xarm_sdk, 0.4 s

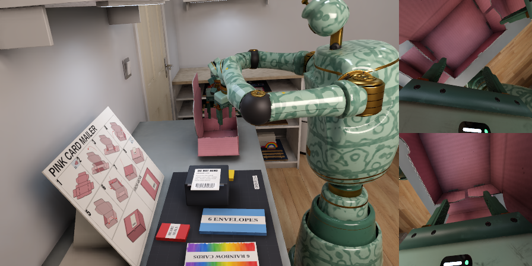R 495 -199 77, 0 -1 -100, 100 1 0, 80. L 451 -24 130, 0 -32 -95, -81 -55 18, 86. Base. Camera 463 1157 546, 9 -92 -37, -100 -7 -7
right.set_servo_cartesian([494.9, -198.6, 77.2, 179.8, 0.8, 90.7])
right.set_gripper_position(621)
left.set_servo_cartesian([450.7, -24.4, 130.4, 169.0, -15.2, -52.7])
left.set_gripper_position(662)
base.move(0.0, 0.0, 0.0)

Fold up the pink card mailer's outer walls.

right.set_servo_cartesian([495.5, -198.8, 69.7, 180.0, 0.7, 90.7])
left.set_servo_cartesian([485.8, 49.9, 126.4, 161.9, -3.9, -11.8])
left.set_gripper_position(785)
